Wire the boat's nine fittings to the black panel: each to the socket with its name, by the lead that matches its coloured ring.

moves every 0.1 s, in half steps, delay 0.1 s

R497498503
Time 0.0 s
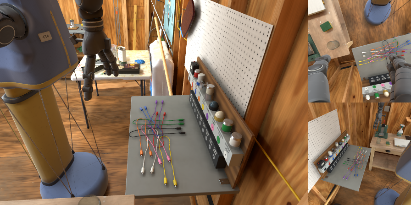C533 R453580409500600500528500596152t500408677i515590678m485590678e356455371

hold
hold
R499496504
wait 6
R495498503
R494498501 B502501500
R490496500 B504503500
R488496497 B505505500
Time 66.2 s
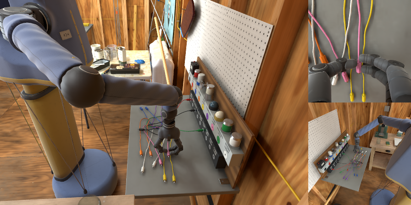C533 R521701439503600495600496492006t500483658i515507660m485514660e447568380

R544432490499458504500e523456516
R568446483497436503500i500497498e531456526
R581460480498424501500t500504499m500497499e537458533
R581472480498422500500t500504498i500496498e539466536
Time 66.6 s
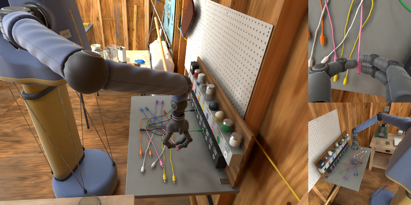C533 R533689436502600496596499529005t500483658i515507660m485514660e451557383

R579476479498422500500t500505498
R573480478497422497500i500495497m500496498
R563490478497422497500t500506497i500494497m500495498
R553502475499422498500e528488529
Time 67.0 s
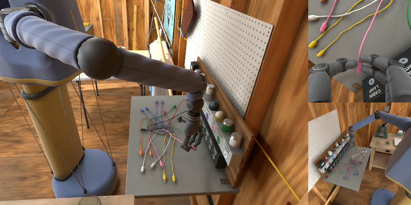C533 R550685431504600497563500578005t500483658i515508660m485514660e458550390

R535522473499424498500e521496523
R520538474499428498500t500508496i500493496m500494497
R517542479499442498500
R524538485499460498500
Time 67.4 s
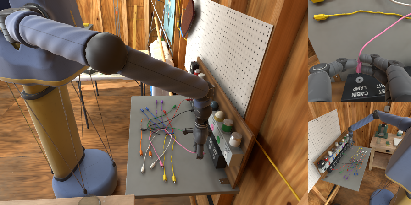C533 R558691425506600499513500599005t500484658i515508661m485513660e463549395

R530524495499478498500t500509495i500491495m500493496
R531512501
R520500503
R505496503500500498500t500511494i500490494m500492496
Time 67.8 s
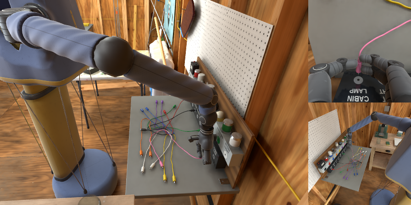C533 R564696423506600500498500600004t500484659i515508661m485513660e467553401

hold
hold
Rt500512493i500489493m500491495
hold
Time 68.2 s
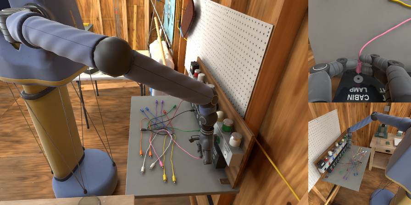C533 R565696423507600500498500600004t500484659i515508661m485513660e467553401

hold
Rt500513493i500488493m500489495
hold
Rt500514491i500487492m500489494
hold
Rt500516490i500486491m500487493
R508492502500496502500
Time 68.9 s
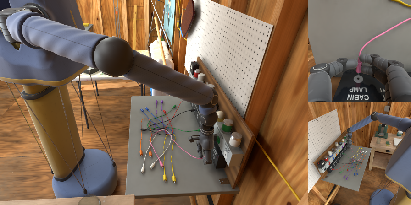C533 R565696423507600500498500600004t500484659i515508661m485513660e467553401

R516488502500492502500
R520490503t500517490i500485491m500486493
R520494503498498500500
R519496505498498500500t500518489i500484490m500485492
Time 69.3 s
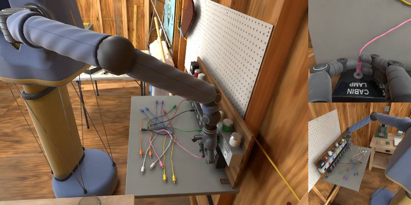C533 R568695423506600501495500600004t500484659i515508661m485513660e469553404

R522494503
R519494505t500519488i500483489
Rt500519487i500482489m500484491
hold
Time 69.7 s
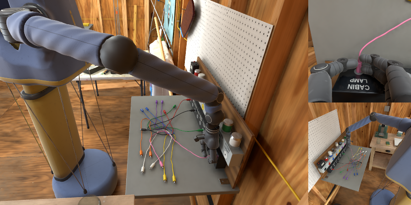C533 R570694423506600500494500600003t500485659i515508662m485513661e471554407

hold
R507498504t500518488i500484489m500485491
R501498502t500509494i500495494m500493495
Rt500498499i500508498m500503499
Rt500494501i500512499m500507500
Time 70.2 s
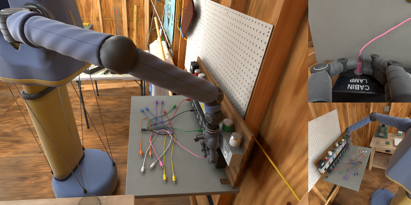C533 R570694423506600500494501600004t500485659i515508661m485513661e471554406

Rt500493500i500513499m500507500
R497496505t500493500i500508500m500506500
R495494503t500497499i500503500m500504500
R495490503t500500499
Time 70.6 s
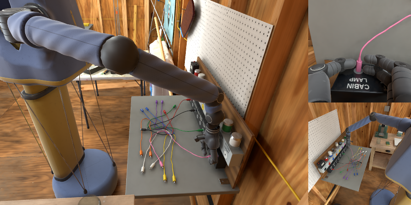C533 R570694423507600500494500600019t500478659i515520659m485520660e470553406

R491474502t500501500m500500501
R482456498500506500500m500499500
R454446485502528500500
R424450474503554503500
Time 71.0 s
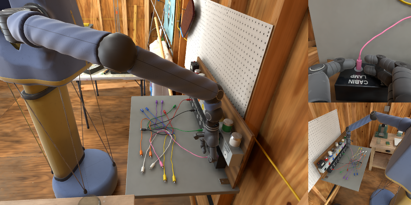C533 R569689423507600500496501600020t500478658i515521660m485521660e468550403

R406466462504572501500m500499500
R401484458504580501500t500499500m500501500e425510417
R399500460504584501500m500501500e425518425
R400510462504584501500m500501500
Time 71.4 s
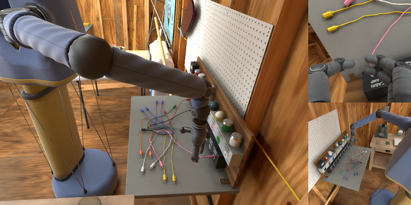C533 R550683415507600499544498590020t500478658i515521660m485521660e452548384

R402520461504584501500
R402528461504582501500e425534443
R408530464502578499500
R417530468502572499500
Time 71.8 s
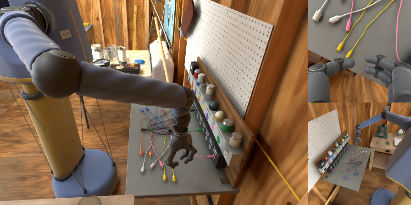C533 R528687407506600497589496546021t500477658i515521660m485522660e434553369

R438524475502556500500
R459518484500536500500
R479508495500518500500
hold
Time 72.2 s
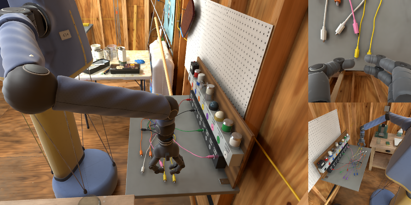C533 R514693400506600496600494504021t500477658i515521660m485522660e422559361

hold
hold
hold
R498520516499502496500
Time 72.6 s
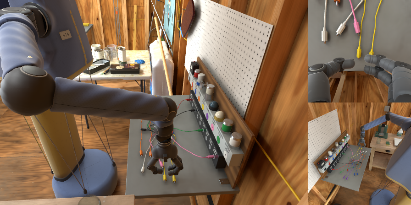C533 R513694400506600496600494502021t500477658i515521660m485522660e422560361

R500542527498504491500e503528505
R498544526498504491500e503526505
R498534518499502494500e503524505
R498530510e498522501
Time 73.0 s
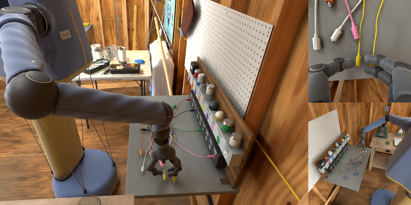C533 R513702404510599494599489500021t500477658i515521660m485522660e422563362

R499524504500500498500e500518502
R498512501
hold
hold
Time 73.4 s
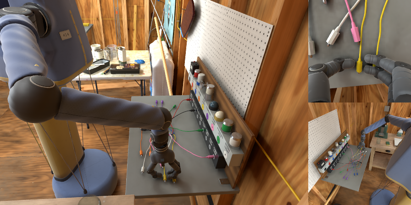C533 R513707405511599494599489500021t500477658i515521660m485522660e423567362

R500496502
hold
Rt500505500i500495500m500495500
R501498504
Rt500505500m500495500
R499496504t500504500i500495500m500495500
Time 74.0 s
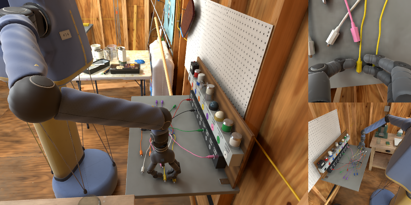C533 R514707405512599495599488500015t500480658i515517660m485519660e423567362

Ri500495500m500495500
Rt500503500m500495500
Rt500499500i500495500m500500499
Rt500498500i500495501m500501500
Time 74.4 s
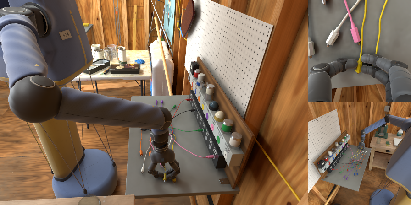C533 R514707405512599495599488500007t500484659i515512660m485514661e423567362

Ri500495500
Rt500504498i500498499m500497499
hold
hold
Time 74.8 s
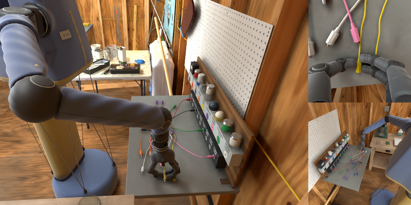C533 R514707405512599495599488500007t500482659i515508660m485515660e423567362

Rm500497499
Ri500498499
Rt500503499
hold
hold
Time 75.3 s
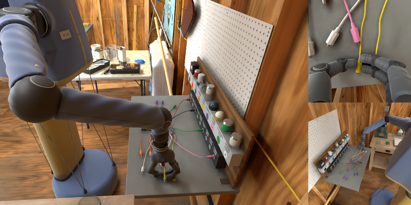C533 R514707405512599495599488500005t500484658i515510660m485514660e423567362

R500480502
R501460502500500502500
R507438506500494508500
R518428512499484514500t500504498i500497498m500496498e541458520
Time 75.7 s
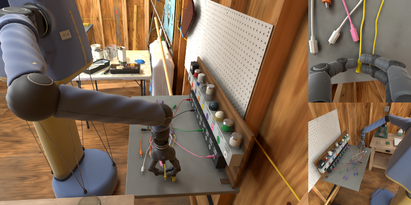C533 R514701405510599495599490500005t500484659i515510660m485514660e423565362

R550434530497460512500t500505498i500496498
R581448548496436507500m500495498
R593462557495426505500t500506497
R598470556495422503500i500495498m500494498e588470570
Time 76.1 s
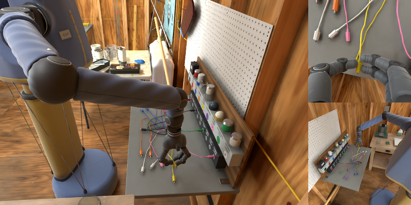C533 R527689412505600495594497535005t500484659i515510660m485514660e434557369

R594474555496422499500t500507496i500495497m500494497e582472569
R590476556497422497500i500494497m500493497e575478567
R579488558497422497500e566488567
R566500559497422497500t500509495i500493496
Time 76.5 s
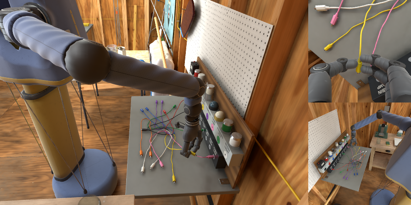C533 R548684424507600497557499582005t500484659i515509660m485513660e452550384

R543522561499424498500m500492496
R525542561499428498500e543512551
R519546550499444498500e534518547
R524538537499462498500t500511494i500492495m500491495
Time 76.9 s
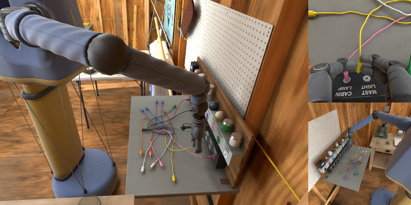C533 R558691436508600500505500600005t500484659i515509660m485513660e464549396

R528524521499480498500
R533508510
R519502505500500498500t500512493i500491495m500489495
R505498503i500490495
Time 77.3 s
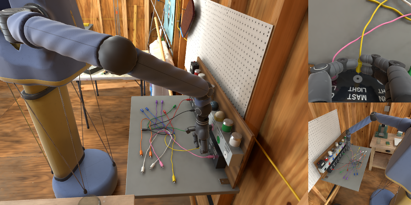C533 R564696440509600500492500600004t500485659i515509660m485514661e469553404

Rt500513492i500490494m500489494
Ri500489494m500488494
Rt500514491
R505494503500500502500
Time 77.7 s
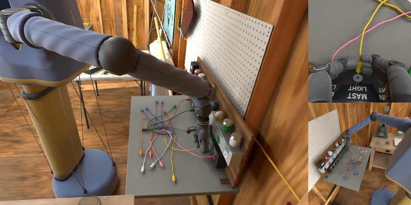C533 R564696440509600501493500600004t500485659i515509661m485513661e469553404

R514490503499500504500t500515491i500488493m500487493
R520490503499500504500
R520494503
R520496503t500516490i500487492m500485492
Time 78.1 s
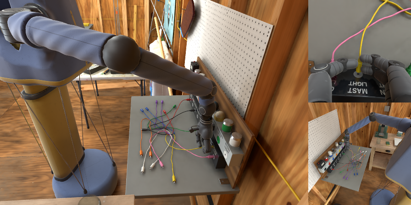C533 R567695440507600501493500600004t500485659i515509661m485513660e472554408

R522496503t500517489
R518496502i500486491
Rt500518489m500484492
Rt500518488
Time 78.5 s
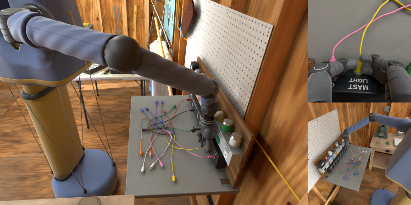C533 R569694440507600500492500600004t500485659i515509661m485513660e473555410

Ri500485491m500484491
Rt500519488
R508496502t500515490i500489493m500487493
R503496503t500504496i500500497m500497497
R501496502t500495500i500509499m500505499
Rt500493501i500512500m500507500
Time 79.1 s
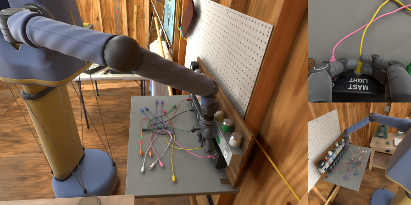C533 R569695440507600500492500600004t500485659i515510660m485514660e473554410

Rt500492501i500512501m500507501
Rt500496500i500506501m500505501
Rt500499499
R495494503m500502500
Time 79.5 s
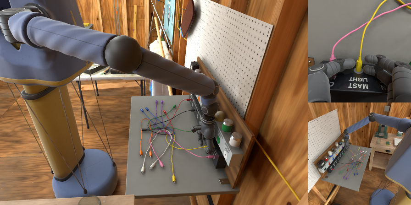C533 R570694440507600500492500600021t500478659i515521660m485520660e473554410

R491478502i500499500m500499500
R485458501500502500500m500499500e496476489
R455448489502522500500
R421450479502546500500
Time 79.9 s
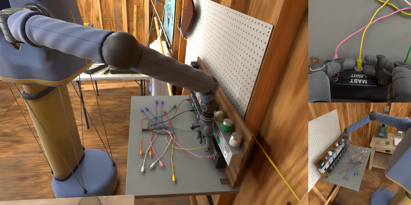C533 R567689440507600500495500600020t500478658i515520660m485520660e471551407

R391466466504566501500
R380478461504578501500
R374492460503584503500
R375500462506586501500i500501500m500501500e416514419
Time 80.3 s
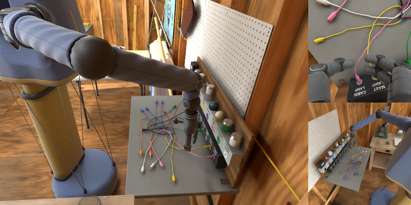C533 R543683432508600499545498589020t500478658i515520660m485520660e455548387

R375508464504584501500t500499500e411516424
R375510464504584501500e410524429
R373520462504584501500e405532432
R376522461502584499500e407532441
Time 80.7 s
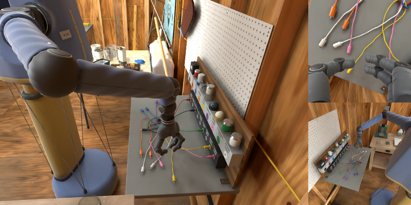C533 R516685424508600497590494544021t500477658i515521660m485521660e435552369

R381530464502580499500e413532451
R394528469502574499500e421524459
R417524476500558500500
R442516484500540500500
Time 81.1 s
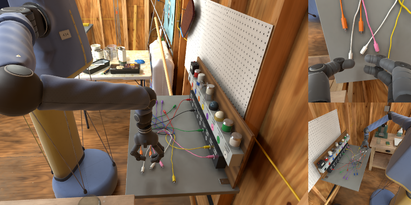C533 R491692416507600494599492487021t500477658i515521660m485521660e416558358

R468508495500522500500
hold
hold
R501510506499492498500
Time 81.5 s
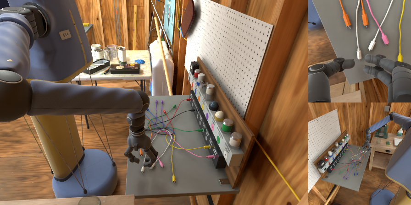C533 R486694414507600493596492473021t500477658i515521660m485521660e410560355

R502522511499484494500
R501530513500480492500
R501532513498480491500
R502532511497484493500
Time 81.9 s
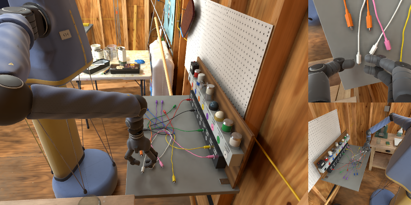C533 R486699416512599493598488485021t500477658i515521660m485521660e409563355

R500528508499490496500e500514502
R501522504
R499518504
R500510502
